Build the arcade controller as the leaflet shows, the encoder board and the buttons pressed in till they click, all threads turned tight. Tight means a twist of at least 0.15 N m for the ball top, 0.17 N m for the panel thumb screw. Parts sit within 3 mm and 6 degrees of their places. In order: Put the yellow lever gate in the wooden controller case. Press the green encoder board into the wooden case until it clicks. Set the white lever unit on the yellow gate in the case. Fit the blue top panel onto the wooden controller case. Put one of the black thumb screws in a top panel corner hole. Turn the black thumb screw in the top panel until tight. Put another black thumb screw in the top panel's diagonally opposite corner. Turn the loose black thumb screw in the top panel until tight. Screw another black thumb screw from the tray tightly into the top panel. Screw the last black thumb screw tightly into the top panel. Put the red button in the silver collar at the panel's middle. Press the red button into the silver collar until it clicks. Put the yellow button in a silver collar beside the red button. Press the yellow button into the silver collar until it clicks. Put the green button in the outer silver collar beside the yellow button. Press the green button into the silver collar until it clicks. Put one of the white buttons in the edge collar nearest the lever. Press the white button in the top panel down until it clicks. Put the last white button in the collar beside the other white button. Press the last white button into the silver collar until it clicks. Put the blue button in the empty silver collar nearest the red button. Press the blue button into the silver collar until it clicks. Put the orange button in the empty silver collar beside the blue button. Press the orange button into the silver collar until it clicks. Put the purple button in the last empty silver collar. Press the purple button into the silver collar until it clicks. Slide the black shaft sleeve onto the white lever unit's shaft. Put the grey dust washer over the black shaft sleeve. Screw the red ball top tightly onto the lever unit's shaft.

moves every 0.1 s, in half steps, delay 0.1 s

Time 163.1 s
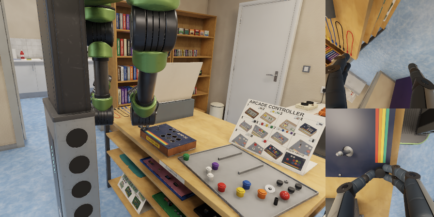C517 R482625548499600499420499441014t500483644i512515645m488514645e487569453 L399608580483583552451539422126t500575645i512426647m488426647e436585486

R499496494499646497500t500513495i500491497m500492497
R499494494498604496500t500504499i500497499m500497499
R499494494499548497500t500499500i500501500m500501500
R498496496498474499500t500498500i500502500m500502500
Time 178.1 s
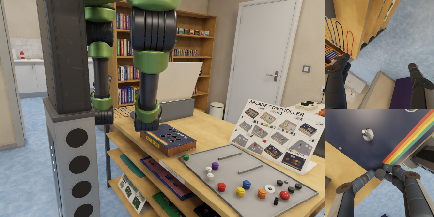C517 R482624548501600499485499401019t500480645i512517647m488516646e492574446 L399608580483583552451539422126t500575645i512426647m488426647e436585486

R500500496500630500500t500511495i500490496m500490496
R501500498501648498500i500490496
R501498498501654498500t500513495i500491497m500491497
R500496496501654498500t500513495i500490497m500490497
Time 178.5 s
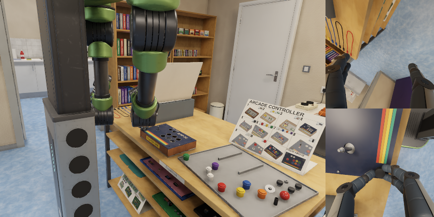C517 R482625548499600499426498433014t500482644i512513645m488514645e489571451 L398608580483583552451539422126t500575645i512426647m488426647e436585486

R500496496501654498500t500516494i500489496m500488496
R500496496499646497500t500512496i500491497m500491497
R500496496498604496500t500504499i500497499m500497499
R500496496498548496500t500499500i500501500m500501500
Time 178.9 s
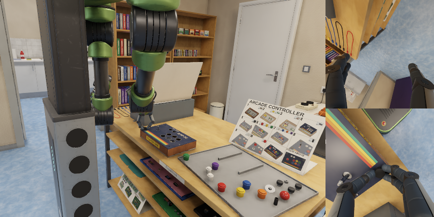C517 R482625548499600501401499510014t500482644i512513646m488513646e484560464 L399608580483583552451539422126t500575645i512426647m488426647e436585486

R502496497498472499500t500498500i500502500m500502500
R501498498500410500500t500498500i500503500m500503500
R501498498500370500500
R499498497503352499500
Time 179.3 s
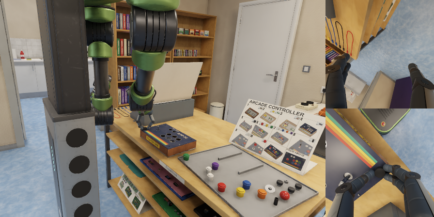C517 R482625548499600499400499496019t500480645i512516646m488516646e484559465 L399608580483583552451539422126t500575645i512426647m488426647e436585486

R499498497503348499500i500502500m500502500
R498498499503346499500i500503500m500503500
R500498500503346499500m500502500
R500498500503354499500t500498501i500497501m500497501
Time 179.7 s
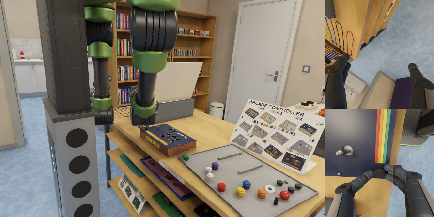C517 R482625548499600498437498422022t500479645i512519646m488519646e488570452 L399608580483583552451539422126t500575645i512426647m488426647e436585486

R500496500504396500500t500504499i500496499m500496499
R500498500504452500500t500513496i500490497m500490497
R501498498502530501500t500522490i500484493m500484493
R500500496500590500500t500522490i500483493m500484494
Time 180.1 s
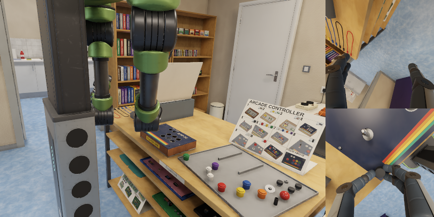C517 R482624548500600500485500401014t500483644i512515645m488514645e492574446 L399608580483583552451539422126t500575645i512426647m488426647e436585486

R500498496500630500500t500518492i500485494m500486495
R500498496501648498500t500519492
R500498496501654498500t500520491i500485494
R500498496501656498500t500519492
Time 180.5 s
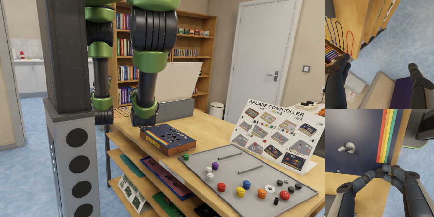C517 R482625548499600499427498432013t500484643i512514645m488513645e489571451 L399608580483583552451539422126t500575645i512426647m488426647e436585486

R500498496499656497500t500518492i500486495
R499496494499648497500t500514494i500490496m500491496
R500496493499606494500t500505499i500496499m500497499
R499496494498550496500t500499500i500501500m500501500
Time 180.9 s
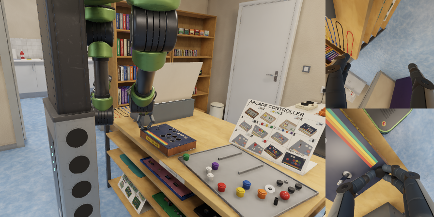C517 R482625548498600501400498509013t500483644i512514645m488513645e485560464 L399608580483583552451539422126t500575645i512426647m488426647e436585486

R500498496499474497500t500498500i500502500m500502500
R499498497500412500500i500502500
R500498496500372500500m500501500
R499498497501354498500
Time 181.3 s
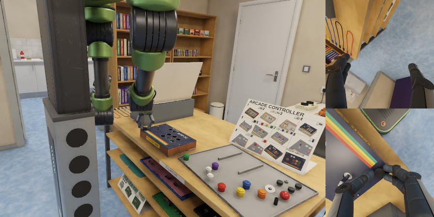C517 R482625548499600500400499495018t500480644i512516645m488515645e484559465 L398608580483583552451539422126t500575645i512426647m488426647e436585486

R501498498501348498500
R500498500503348499500
R500498500503348499500
R500496500503356499500t500497501i500499501m500500501
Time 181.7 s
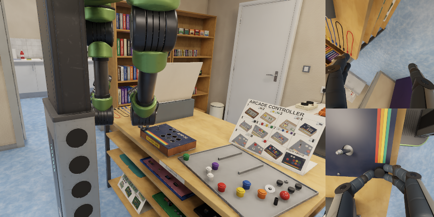C517 R482625548499600498437498422019t500480644i512516645m488515645e488570452 L399608580483583552451539422126t500575645i512426647m488426647e436585486

R501496498506396499500t500503500i500498500m500499500
R501496498504452500500t500512496i500491497m500492497
R502498497502528501500t500521491i500484493m500485494
R500500496500590500500i500485494
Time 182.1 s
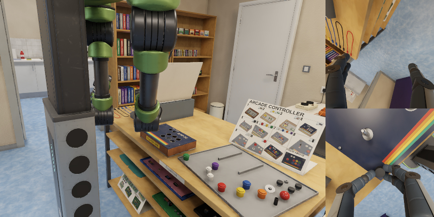C517 R482624548500600500485500401014t500483644i512515646m488514645e492574445 L399608580483583552451539422126t500575645i512426647m488426647e436585486

R500498496500630500500t500513495i500489496m500490497
R500498496501648498500t500514495i500489496m500490497
R500498496501654498500t500517493i500487495m500488496
R500498496499656497500t500519492i500486495m500487495
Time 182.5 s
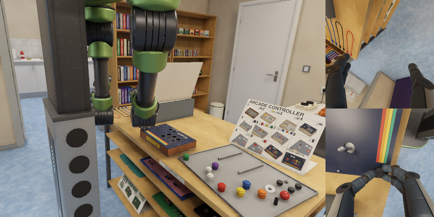C517 R482625548499600499427499432013t500483643i512514645m488512645e489571450 L399608580483583552451539422126t500575645i512426647m488426647e436585486

R502498494499656497500i500486494
R502498494499648497500
R500496493498608496500t500518493i500487495m500488495
R500496493498562496500
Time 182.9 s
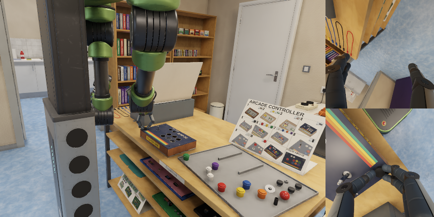C517 R482625548499600501400499509013t500483643i512513645m488512645e484560464 L399608580483583552451539422126t500575645i512426647m488426647e436585486

Rt500514494i500489496m500490496
Rt500515494
hold
hold
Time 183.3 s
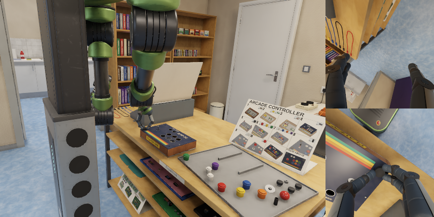C517 R482624548500600500404500527013t500483644i512514646m488512645e484555469 L399608580483583552451539422126t500575645i512426647m488426647e436585486

R500498496500498500500t500507497i500494498m500495498
R502498497500488500500t500499500i500499500m500499500
R502500497500448500500t500498500i500501500m500501500
R502500497500404500500t500498500i500503500m500502500
R502500497500368500500m500502500
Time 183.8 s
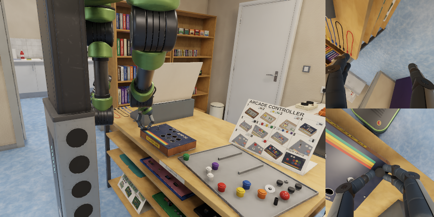C517 R482624548500600500402500520016t500481644i512515646m488513646e484556468 L398608580483583552451539422126t500575645i512426647m488426647e436585486

R500500496500352500500t500499500
R499498497501346498500m500501500
R501498498503346499500t500501500
R500498500503346499500t500501500
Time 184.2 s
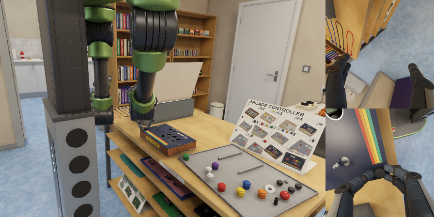C517 R482625548499600499415498447019t500480644i512517646m488515646e487567455 L399608580483583552451539422126t500575645i512426647m488426647e436585486

R500496500504354500500t500496502i500498501m500500501
R499496502506396499500t500505499i500495499m500495499
R500498500504452500500t500515494i500487495m500488495
R501498498503528499500t500524489i500482492m500482492
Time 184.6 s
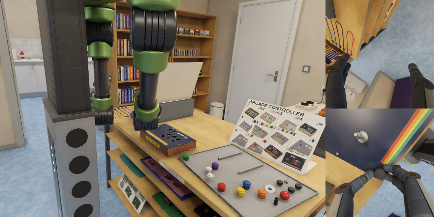C517 R482625548500600499479499402019t500479645i512516646m488515646e492573446 L399608580483583552451539422126t500575645i512426647m488426647e436585486

R502498497500590500500t500516493i500486494m500486494
R502498497500630500500t500516494i500486495m500485495
R502496497501648498500t500517493i500485494m500485494
R502496497501652498500t500519492m500484494
